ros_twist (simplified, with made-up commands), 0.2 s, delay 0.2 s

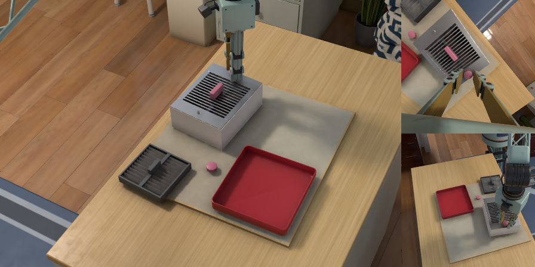R 975 -305 920, 0 0 -100, 76 64 0, 35. Camera -131 -905 2001, 58 37 -73, 50 -86 -5

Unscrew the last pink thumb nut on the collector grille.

twist: {linear: {x: 0.000, y: -0.002, z: 0.000}, angular: {x: 0.00, y: 0.00, z: -1.53}}
gripper: {position: 0.035}
